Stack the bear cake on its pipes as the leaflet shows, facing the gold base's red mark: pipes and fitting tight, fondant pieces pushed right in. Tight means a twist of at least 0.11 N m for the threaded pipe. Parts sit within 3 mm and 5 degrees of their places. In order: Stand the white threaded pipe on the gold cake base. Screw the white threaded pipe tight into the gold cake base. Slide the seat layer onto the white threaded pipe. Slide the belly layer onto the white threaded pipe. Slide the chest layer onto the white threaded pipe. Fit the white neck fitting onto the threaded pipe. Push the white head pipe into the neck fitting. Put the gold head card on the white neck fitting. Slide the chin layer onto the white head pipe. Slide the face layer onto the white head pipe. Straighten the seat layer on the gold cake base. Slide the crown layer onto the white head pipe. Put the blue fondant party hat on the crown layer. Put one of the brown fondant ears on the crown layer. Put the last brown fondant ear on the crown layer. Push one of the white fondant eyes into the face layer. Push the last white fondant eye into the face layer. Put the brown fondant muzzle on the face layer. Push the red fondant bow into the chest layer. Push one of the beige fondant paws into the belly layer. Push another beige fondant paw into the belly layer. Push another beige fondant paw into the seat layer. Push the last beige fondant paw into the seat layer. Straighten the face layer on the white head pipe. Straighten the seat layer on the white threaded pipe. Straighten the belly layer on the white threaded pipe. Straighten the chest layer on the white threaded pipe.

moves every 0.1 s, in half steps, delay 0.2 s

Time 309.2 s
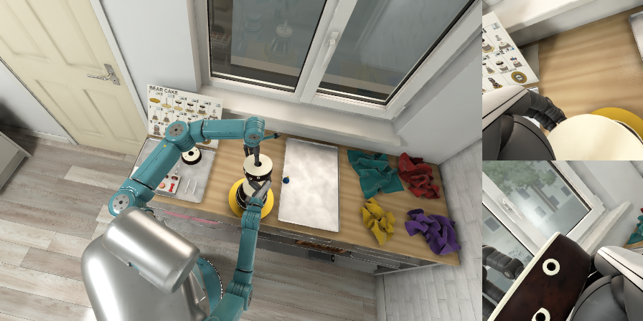C560 R535740374461507592592499539037t514511624i515583625m507543572e522768255 L533733381520586453533449421056t515489624i524418625m506418625e460696383

hold
Li500499500
L500502500
hold
R501516498501500504500 L501500498
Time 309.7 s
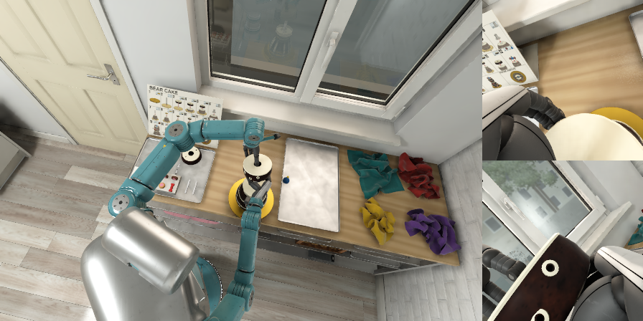C560 R535740374461507592592498539037t514511624i515583625m507543572e523767255 L533734381520586453533449421056t515489624i524418625m506418625e460696383

R502516494501496504500e514502486 L500500494500496500500i500501500e497492501
R504518489501492504500e532496475 L500502487502492501500e496488501
R507522481501490503500e542494466 L501504479502488501500e498490499
R505520480503488503500 L499504478502488501500e496488499
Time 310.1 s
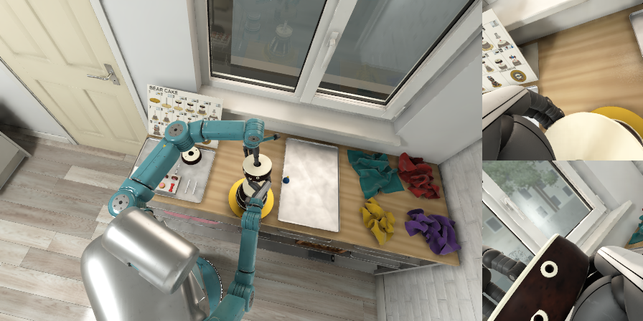C560 R535740374460506591591499540037t514511624i515583625m506544572e524767254 L532734381520586453534449421056t515489624i524417625m506418625e460696384

R501504485503490503500 L498504482502490501500e501490498
R501498492502494501500 L498500489e501490498
L500500494500498500500e503498499
hold
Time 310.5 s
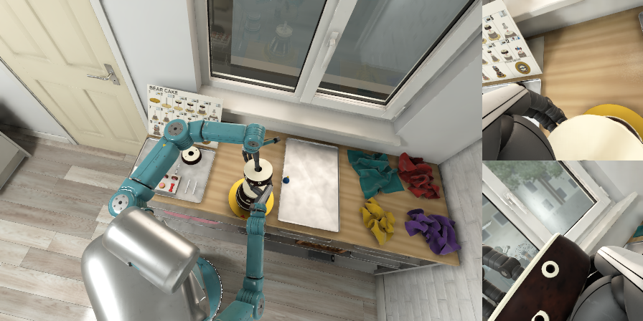C560 R536743370453505588588500547037t514511624i515583625m507544572e532766248 L532735377524587457541451423056t515489624i524417625m506418625e460693383

L500502500
hold
L500500500
hold
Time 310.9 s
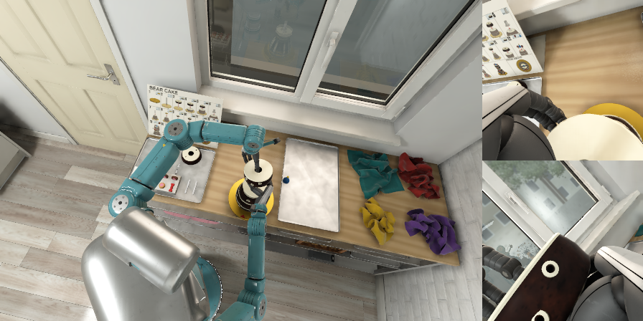C560 R536743369452505588588499548037t514511624i515583625m507544572e533766247 L532735376524587457542451424056t515489624i524417625m506418625e460693383

hold
L501498498
Li500502500
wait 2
R498506499501498503500 L498506499502498501500i499502501
R496512499503496503500 L499512497504496501500
R498518499505498504500 L499516497505498504500
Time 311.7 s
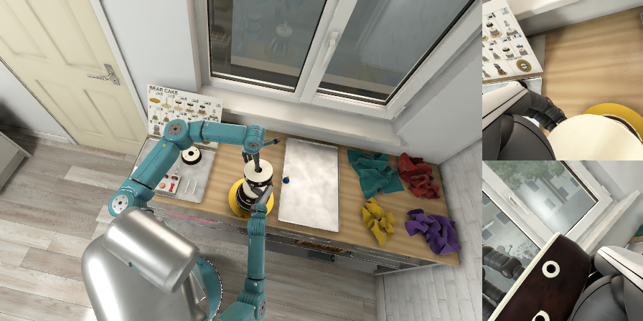C560 R536743369452504588588499548037t514511624i515583625m507544572e533766247 L533735376524587457542451424056t515489624i524418625m506418625e460693383

R497522501508498503500 L499518496507500505500i500501500
R497526501508500503500 L501522496509500505500
R500528500509500505500 L501524496509500505500i500501499
R500524500507500505500 L501522496507500505500
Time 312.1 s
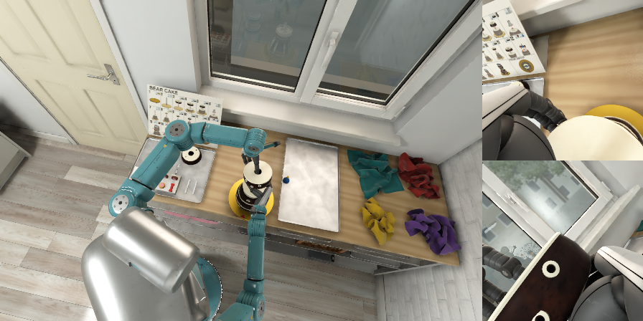C560 R536747369450500587587500550037t514511624i515583625m507544572e532767246 L532738376523589461544455422056t515489624i523418626m506418625e461694383

R500518500505500504500 L501516498505500504500
L501508498504500501500i501500500
hold
L500500500i500499500
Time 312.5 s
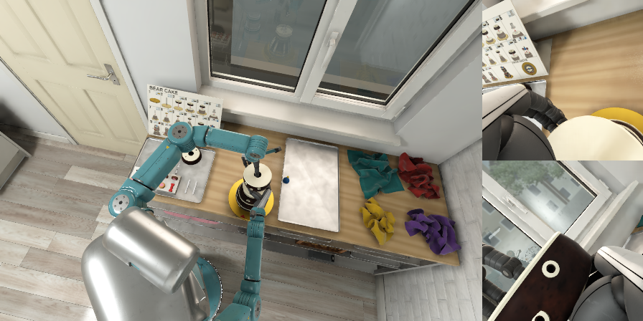C560 R536751369450494587587500550037t514511624i515583625m507544572e529769246 L533742375520592465545460420056t515489624i523419625m506418625e463695382

hold
hold
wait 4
R502500501 L499498502492500497500t500504500i500496500m500496500
L499498504486500493500
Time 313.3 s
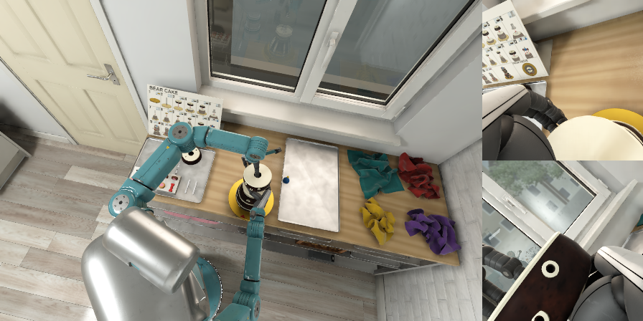C560 R536752369450494587587500550037t514511624i515583625m507544572e528769246 L533743375520592466545461420056t515489624i524418625m506418625e463695382

R502498501 L500498506479500488500
R502498501 L499496508473500486500t500498500i500501500m500501500
L497498509467500484500t500493500i500503500m500503500
R501500503502500501500 L496500511466498482500t500498500i500502500m500502500
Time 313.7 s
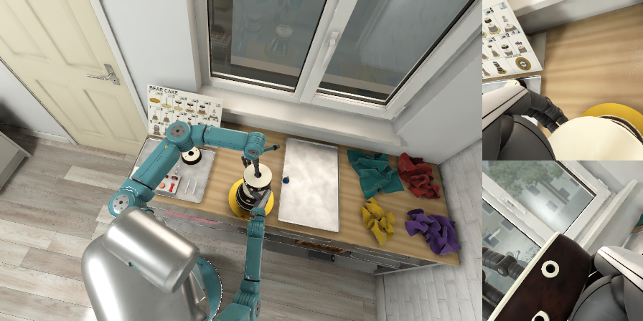C560 R536752370450494587587500550037t514511624i515583625m507544572e529769246 L533742376524587458543451424063t515492624i524414625m506414625e460697384

L493506513465498479500t500496500i500502500m500502500e458524521
R499500502502500501500 L490510516461500478500t500502500e450528520
R499502502 L490512517460500475500
R499504502502498501500 L490514517462498476500
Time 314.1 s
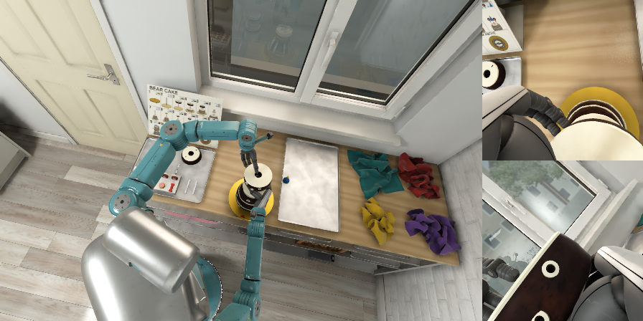C560 R536752370450493586587500550037t514511624i515583625m507544572e529769246 L532742377535570438536429439057t515488624i524417625m506416625e453702388

L493516513465498479500
R500502500502500501500 L495516507468500482500i500499500m500499500
R501504496504500501500 L501514498479500488500
R505506493 L505514491487500493500
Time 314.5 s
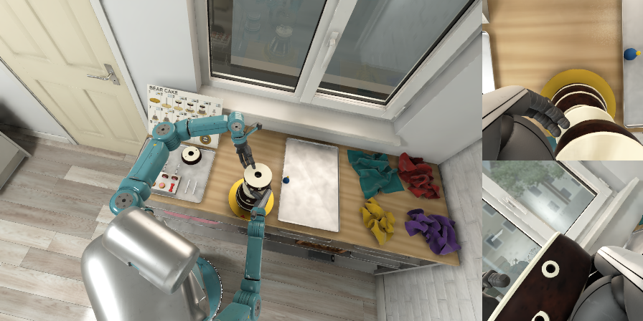C560 R536752370450491586586500551037t514511624i515583625m507544572e529768246 L531744380545543422522410463057t515489624i523417625m506417625e444710391

R508506488500500500500 L507510487495500496500
R510506484498500499500 L507510487
R508508484494500498500 L503510492
R507510486493500495500 L501510496502500501500
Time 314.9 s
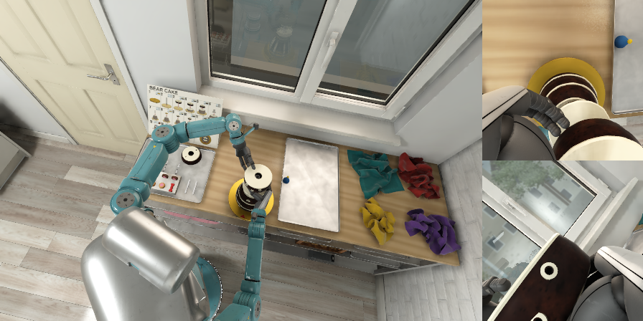C560 R537753369450490586586500551037t514511624i515583625m507544572e529769245 L532746379548531418516405473058t515489624i524417625m506417625e442714391

R507510487491500495500 L501510498
R507510487491500495500 L500508500501500503500i500501500m500501500
R508506484487500493500 L500508500
R512506479484500490500 L500506500502500501500
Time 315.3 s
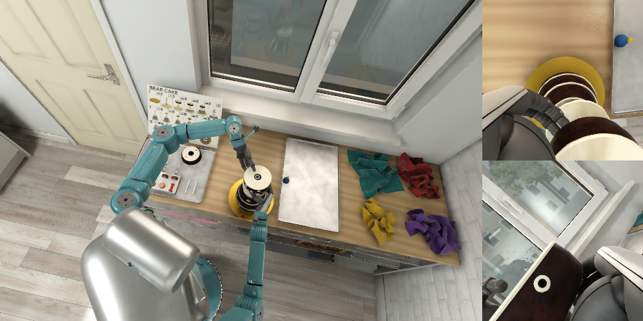C560 R539756366450495586586500550037t514511624i515583625m507544572e532769241 L532748377548532418516405472059t515489624i524416625m506416625e442715391

R516502474476500485500 L501506498504500501500
R516500472468500482500e558462474 L501506498504500501500
R512504479465498479500 L501508498
R506508489465498479500 L500512500502500501500m500502500
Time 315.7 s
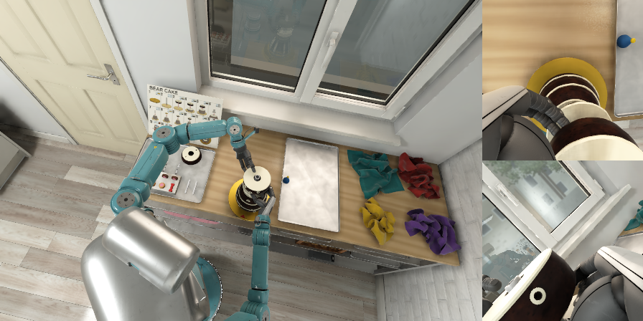C560 R541758362450510586587500550037t514511624i515583625m507544572e537766237 L532750377547534419517406471058t515490624i524416625m506416625e443715391

R501510496465500479500 L500516500
R500510500468500482500 L500516500502500501500t500503500i501498500m500498500
R501510498473500486500t501498500i500501500m500500501 L497512501
R501506496481500489500t501497500i500503500m500500502 L497508503502500501500i501498500m500497500
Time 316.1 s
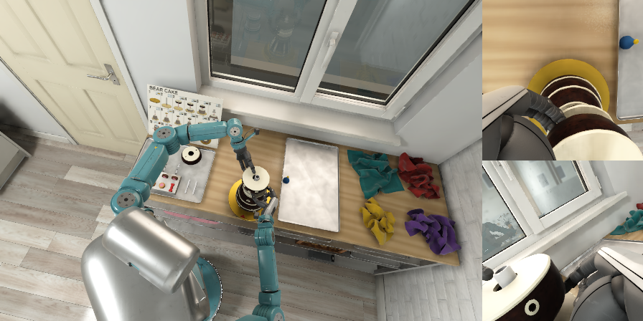C560 R543760358454538580586499550037t514511624i515583625m507544572e547757236 L532753377547535419518406470058t515490624i524416625m506417625e443716391

R505502493t501496500i500504500 L495504507i500499500
R506500489t501496500 L495498509
R506500489i501502500 L494498511
R505500491i501501500 L494498511i499501500
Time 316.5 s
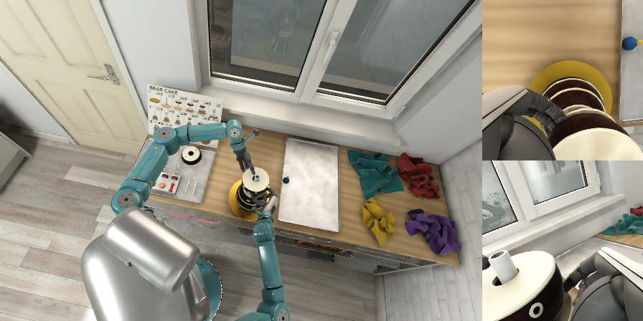C560 R544763357458553573587500550043t514508624i514587625m507544574e551753237 L532755378547536419518407469064t515492624i525413625m507413625e442717391

R505500491 L494498511
R506500489i500499500 L495496509
Rt500501500i500499500 L496498505m500501500
R501500496 L499498504
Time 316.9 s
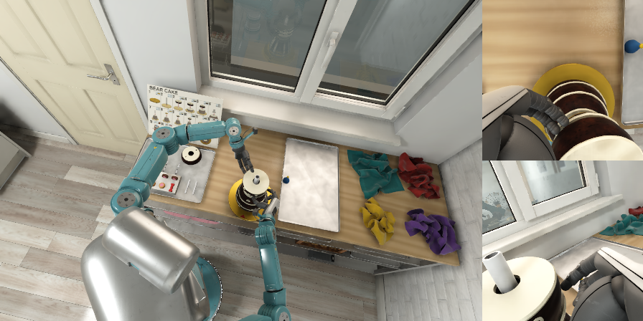C560 R545763355457553573586500550045t515506624i515588625m507544574e551753236 L531754380547536419518407469065t515492624i524413625m506413625e442717391

hold
hold
hold
R500500500500502500500 L500500500500502500500
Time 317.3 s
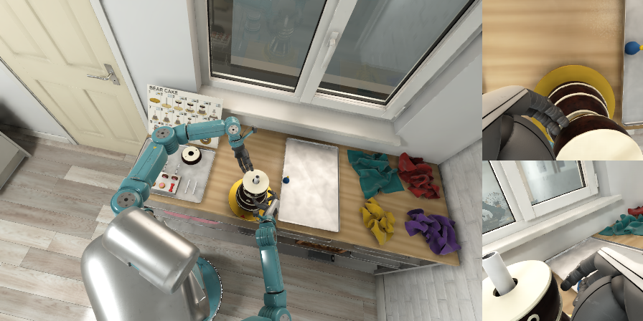C560 R545762354457553574586500550044t515506624i515587625m507544574e551753235 L530754381547536420518407469064t515492624i524414625m506414626e442716391

R498502499500504500500e499500502 L502500501500506500500
R496502501500506500500 L504500501500506500500
R495500502500506500500 L504500499500504500500
R494500504 L504500495
R496500505 L503500492
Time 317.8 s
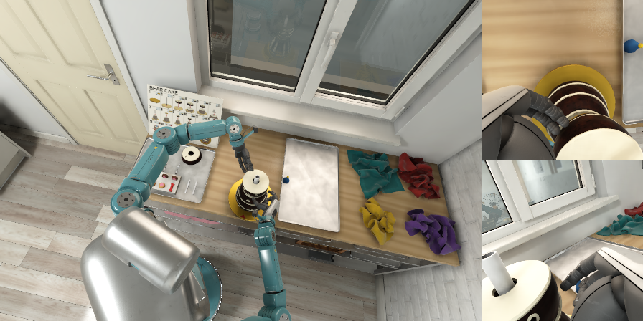C560 R545763354460553575588500548044t515506624i515587625m507544574e551753235 L530754381545536418517407468064t515492624i524414625m506414626e443716391

R501500504500496500500 L501500492500498500500
R502500505500492500500 L500500494500494500500
R502500505500492500500 L498500495500492500500
R502500505500492500500 L496500494498492499500
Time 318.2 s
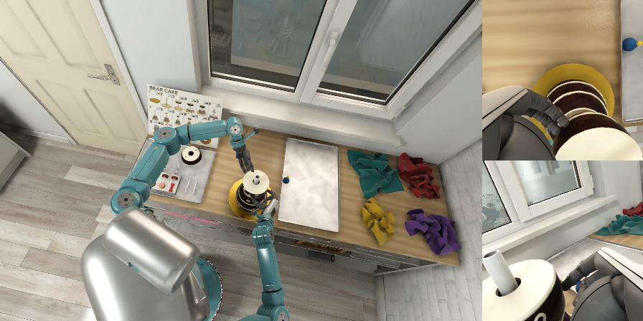C560 R545763355460553575588500548045t515506624i515587625m507544574e550754236 L531754380544536418517407468064t515492624i524414625m506413625e443716391

R503498503500492500500 L498500495498492499500
R504498501500494500500 L497500497500494500500
R503500497 L498500499m500501500
R505500493500498500500 L496500505
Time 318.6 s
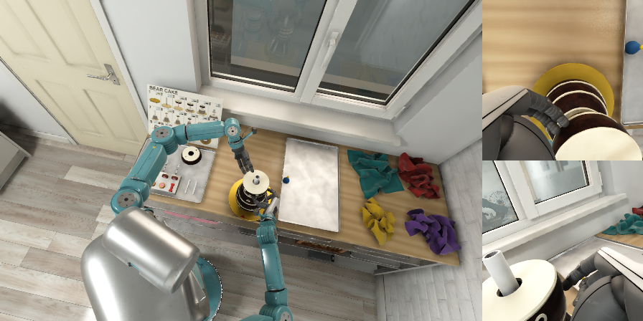C560 R545763356455553572585500553045t515506624i515588625m507544574e553751236 L530754380550536421519407469064t515492624i524414625m507413625e440717392

R505500491 L495500509m500501500
R505500491 L495500507
hold
L499500502
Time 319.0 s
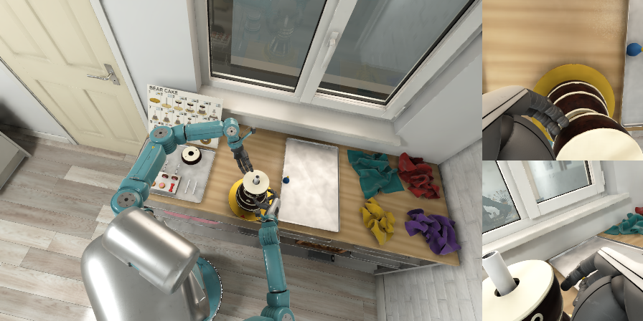C560 R546763355454553571584500554044t515506624i515587625m507544574e553750235 L530754380550536421519407469064t515492624i524414625m507414625e439717392

hold
hold
R503494497 L497494503
R505486493 L495488507
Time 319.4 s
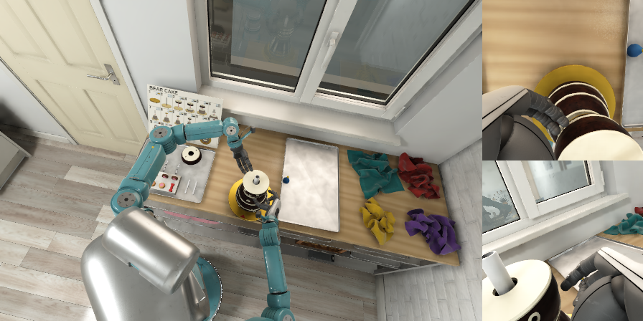C560 R546763354454553571584500554044t515506624i515587625m507544574e554750234 L529754381550536421519407469064t515492624i524414625m507414625e439717392

R505474491 L495484509
R505464491 L495484509
R505464493 L495490507
R504472495 L497494503
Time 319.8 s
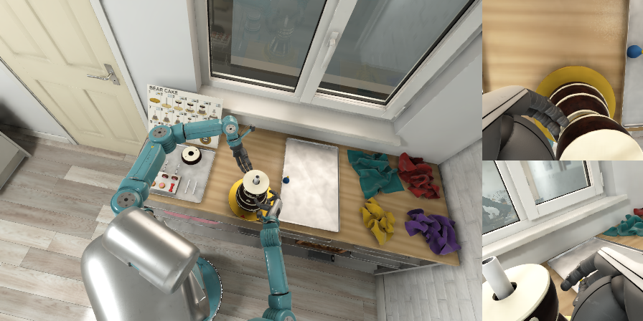C560 R547760353454553571584500554044t515506624i515587625m507544574e555749233 L529752382550536421519407469064t515492624i524414625m507414625e439716392

R501484498
hold
hold
hold
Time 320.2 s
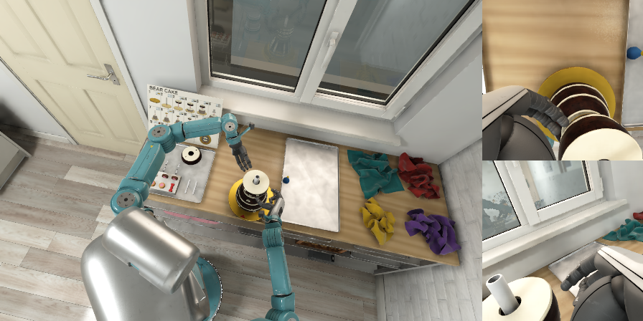C560 R548754352454553571584500554044t515506624i515587625m507544574e557746233 L528750383550536421519407469064t515492624i524414625m507414625e438715392

Lt500501500i500499500m500501500
Lt500505501i498494501m499512496
Lt500512500i495487500m498533479
Lt500516499i493484499m499538461
Lt501514498i494488498m501527459
Lt500509498
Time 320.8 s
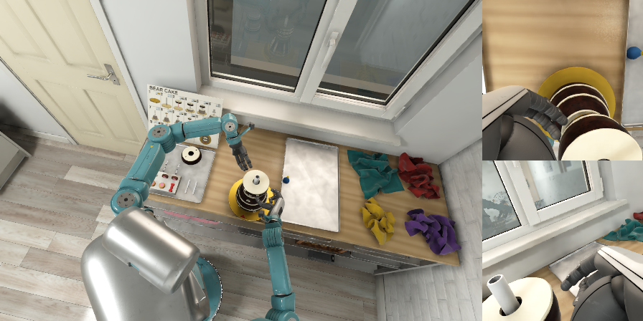C560 R548754352454553571584500554044t515506624i515587625m507544574e556746233 L528750383550536421519407469065t515498625i522407626m505429619e438715392

Lt500504499m501503490
Lm500501494
hold
Rt500503500i500497500 L498500499t500492502i499502501
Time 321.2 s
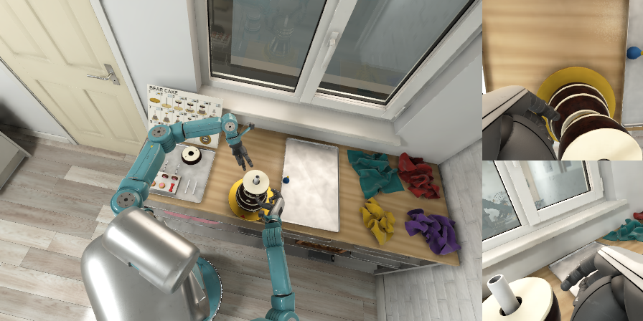C560 R548754352454553571584500554044t515506624i515587625m507544574e556746233 L528750383550536421519407469071t515512623i516395624m506456579e438715392

R506492502499494497500t500505500i500495500 L491496495t500486502i499508502
R514482503497486497500t500505500i500495500e523458502 L481492487t500484501i500511501e475490506
R523476506495478496500t500505500i500495500 L466484477t500488500i500513501
R530480506494472494500t500501500i500499500 L454478469t500491500i500511500
